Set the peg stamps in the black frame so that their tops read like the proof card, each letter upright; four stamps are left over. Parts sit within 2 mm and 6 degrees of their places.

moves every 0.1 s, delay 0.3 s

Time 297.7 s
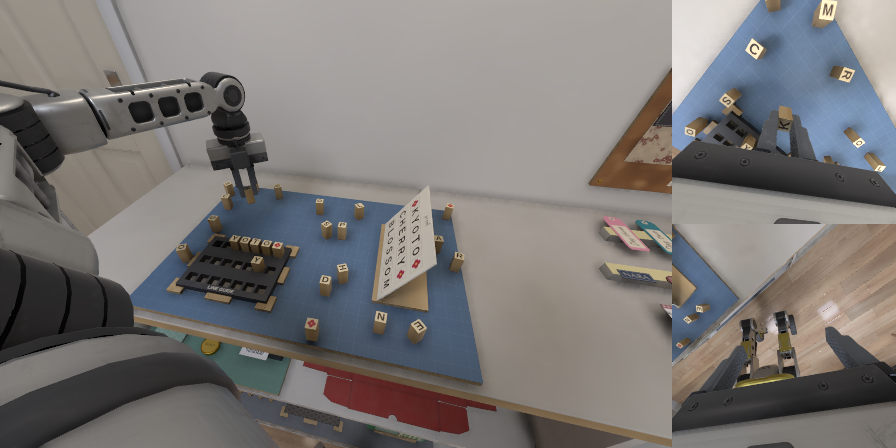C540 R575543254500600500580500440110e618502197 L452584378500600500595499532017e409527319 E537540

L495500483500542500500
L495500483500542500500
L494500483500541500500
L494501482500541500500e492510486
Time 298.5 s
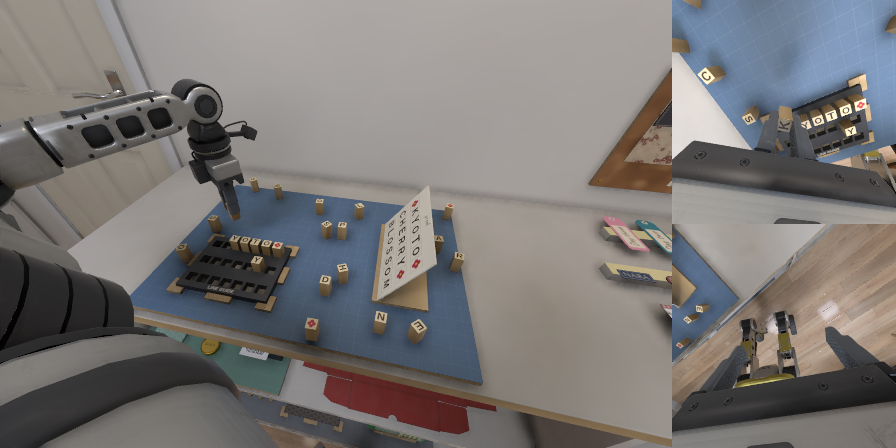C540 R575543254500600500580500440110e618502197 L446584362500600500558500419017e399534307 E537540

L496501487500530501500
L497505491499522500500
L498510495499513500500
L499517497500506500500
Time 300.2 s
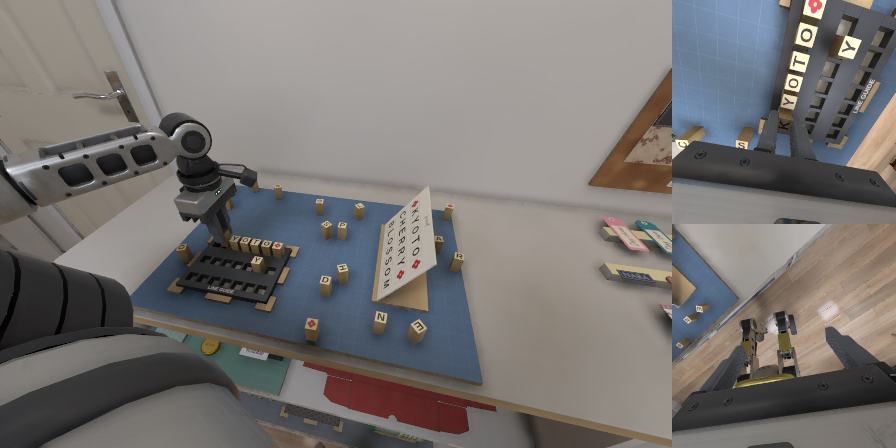C540 R575543254500600500580500440110e618502197 L443594352500600500479500402017e395539299 E537540

L500506500
hold
hold
hold
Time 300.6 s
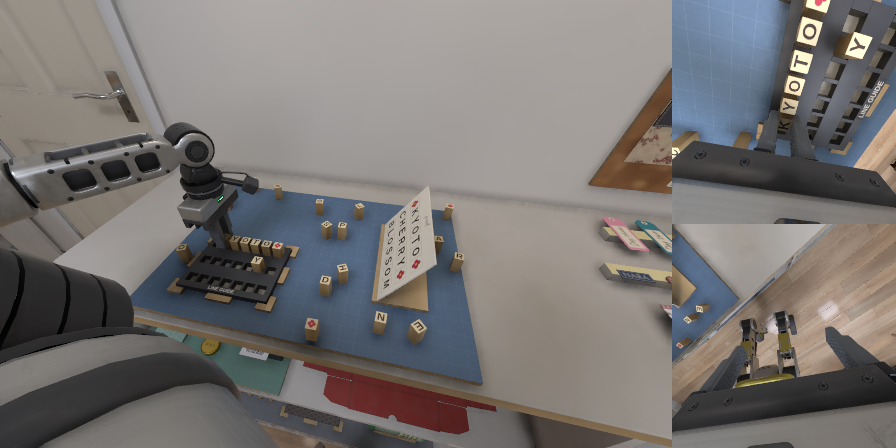C540 R575543254500600500580500440110e618502197 L443598352500600500479500402017e395539299 E537540

L500501500500500500513
hold
hold
hold
L500497500
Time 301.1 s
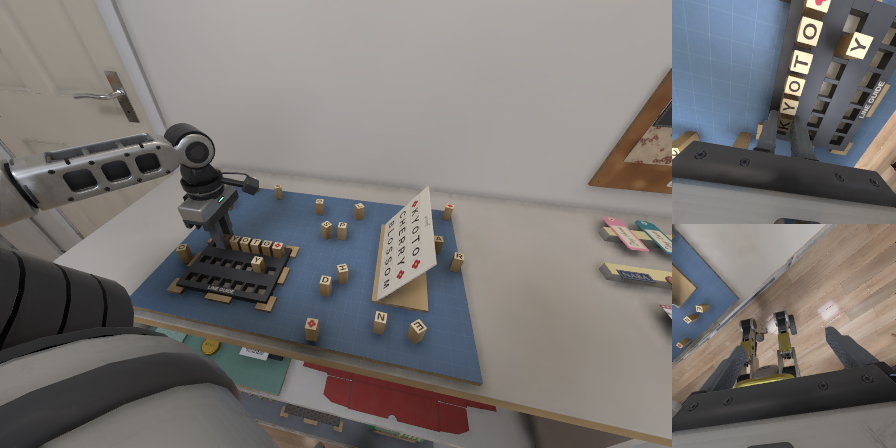C540 R575543254500600500580500440110e618502197 L443598352500600500479500402030e395539299 E537540

L500492500
L500485500
L500480500
L506478501500499499500
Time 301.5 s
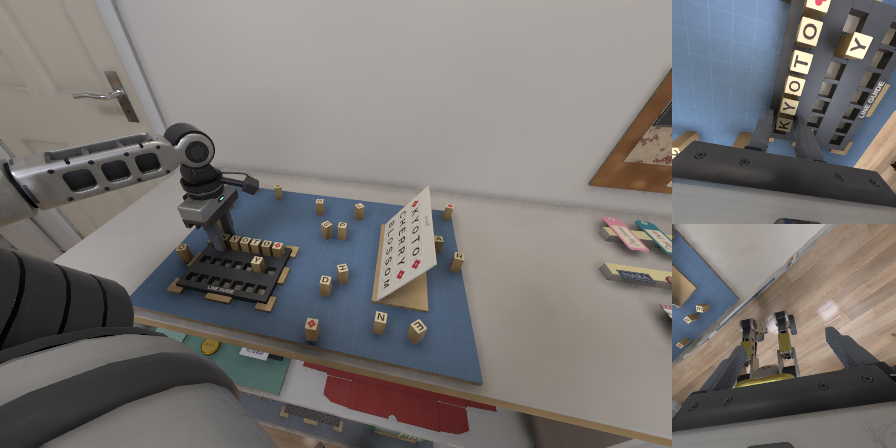C540 R575543254500600500580500440110e618502197 L443597352500600500479500402030e395539299 E537540

L517479503500497499500
L531481506499493498500
L543482509499489496500
L551482510500485495500
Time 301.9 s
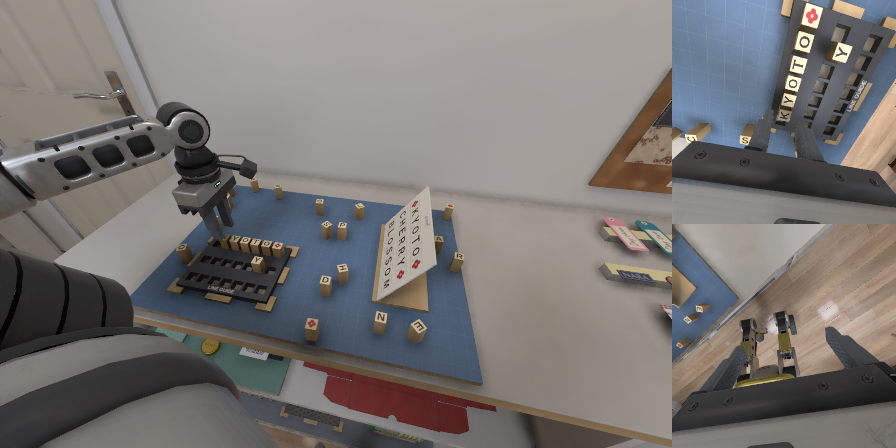C540 R575543254500600500580500440110e618502197 L445588353501600500480500402030e395539299 E537540

L556482511500483494500
L558482512500481493500
L559483512500481493500
L559485513501481493500e535476526
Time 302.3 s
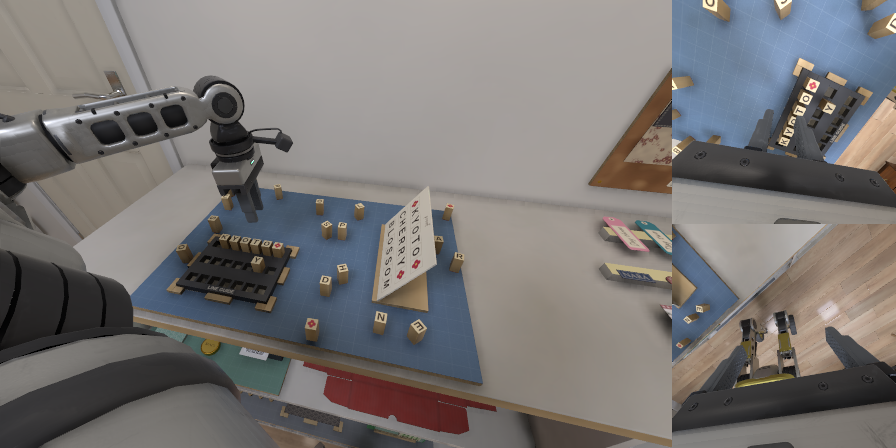C540 R575543254500600500580500440110e618502197 L465580356507600500499500400030e402532311 E537540

L559486514502481493500
L559487514503481493500
L559490514503481494500
L559492516503481494500
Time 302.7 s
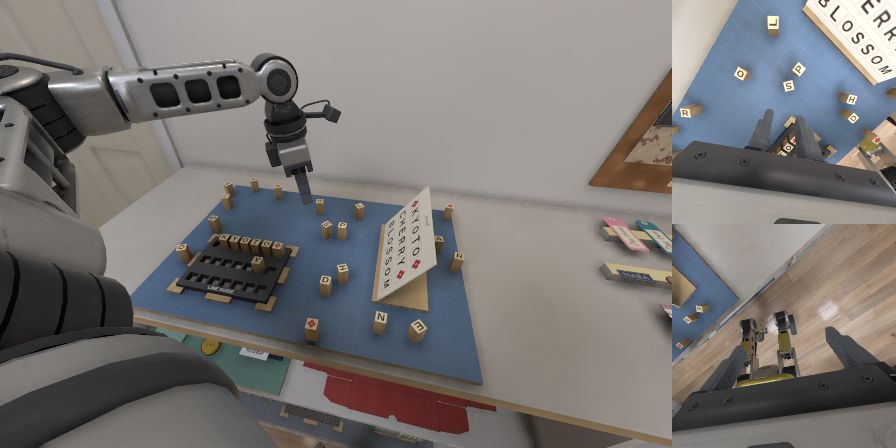C540 R575543253500600500580500440110e618502197 L491573362516599505527500404030e417522324 E537540

L559494517504481494500e548486513
L559496517504480494500e551487510
L559498518505480494500e553492507
L558502518505481495500e556495503
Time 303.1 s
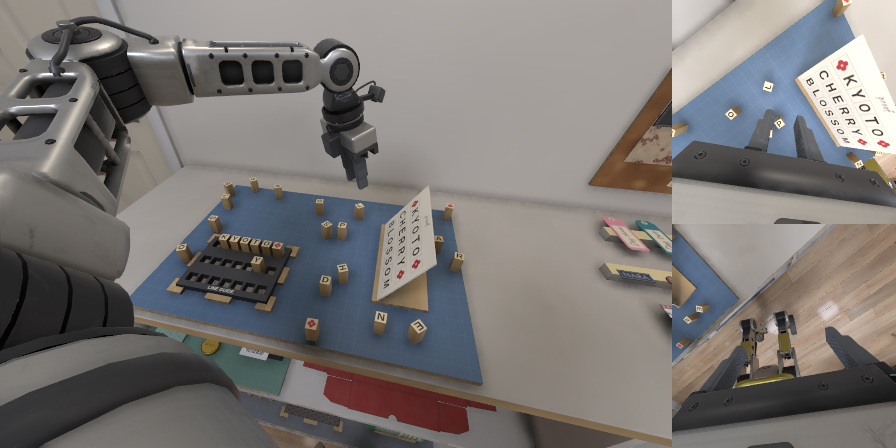C540 R575543254500600500580500440110e618502197 L517569369522597514554500416030e436514333 E537540

L557505517505481495500
L556511516506482496500
L554518514506485497500
L548526510504488498500
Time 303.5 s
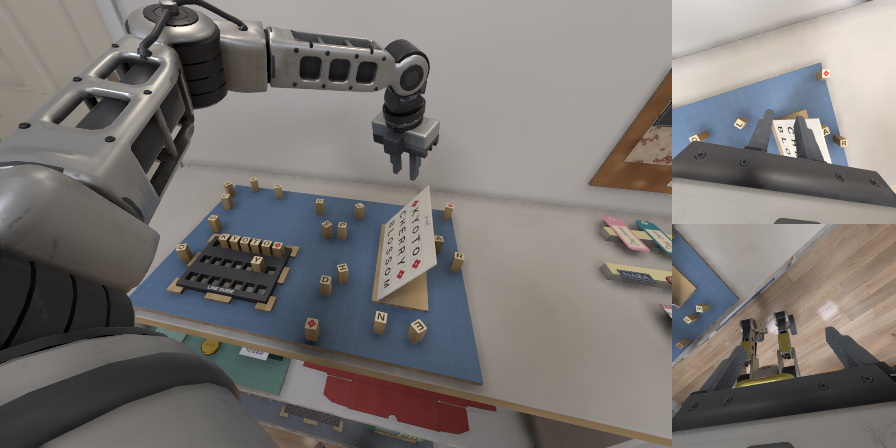C540 R575543254500600500580500440110e618502197 L540568375523594525574500432030e460510336 E537540

L539534506503492498500
L528536504503496499500
L517532503
L509522503
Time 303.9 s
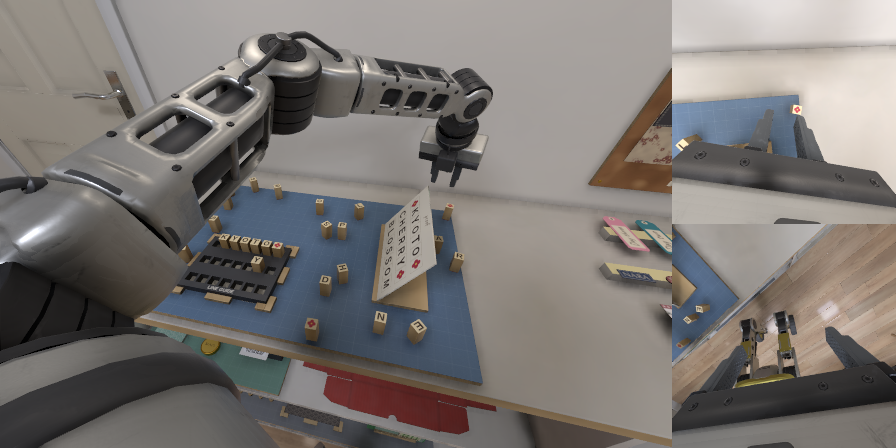C540 R575543254500600500580500440110e618502197 L566578380520591537588500452030e487516333 E537540

L503511502
L500504501
L500501500500500500500
hold
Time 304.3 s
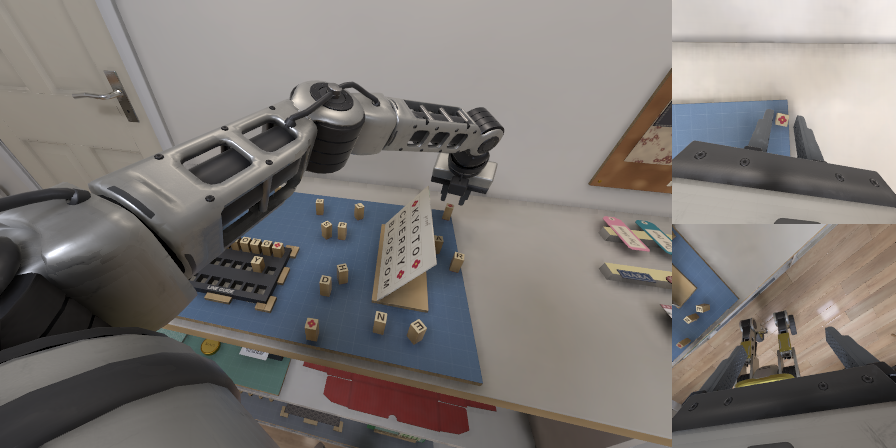C540 R575543254500600500580500440110e618502197 L574590381520590539589500454030e499527328 E537540

L500500500
hold
L499504501
L499509501
L500513501e503505498
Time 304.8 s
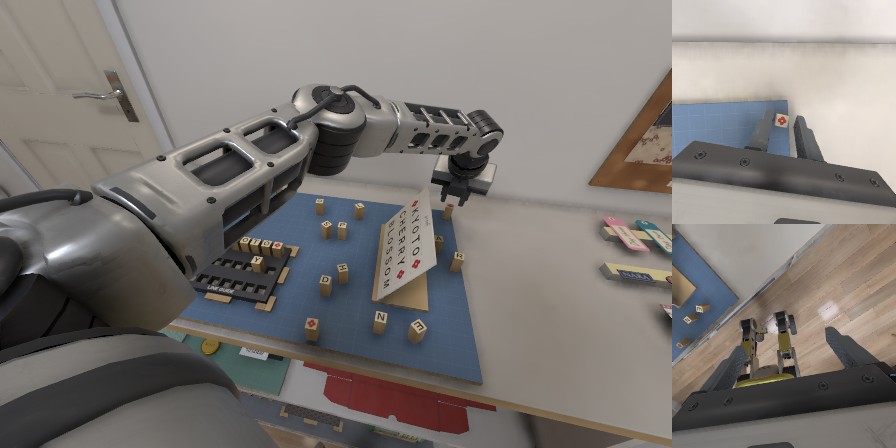C540 R575543254500600500580500440110e618502197 L574590381520590539589500454030e499527328 E537540

L501514500e504505497
L500512500
L499508501
L500503501500500500470
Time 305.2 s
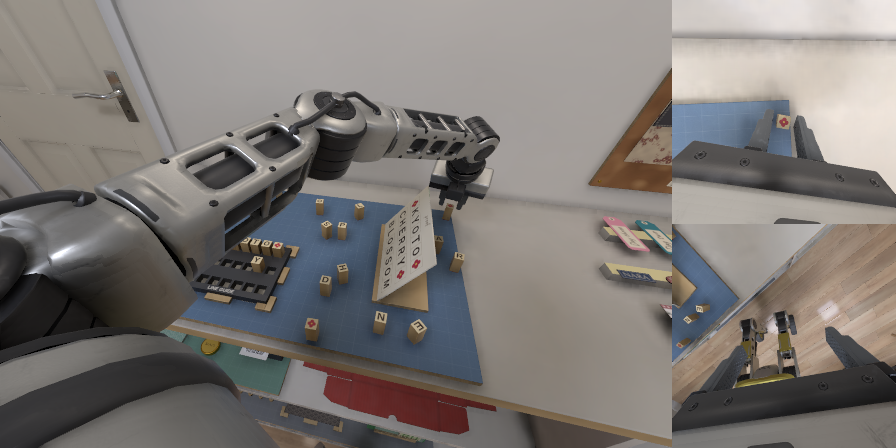C540 R575543254500600500580500440110e618502197 L574594381520590539589500454030e500529328 E537540

hold
hold
hold
L500496500
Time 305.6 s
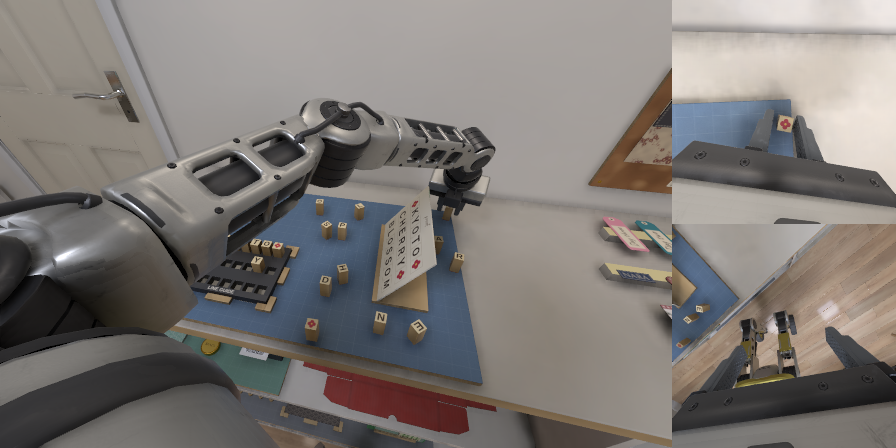C540 R575543253500600500580500440110e618502197 L574598382520590539589500454029e501531327 E537540

L500489500
L499480500
L499473500
L495471500500501500500
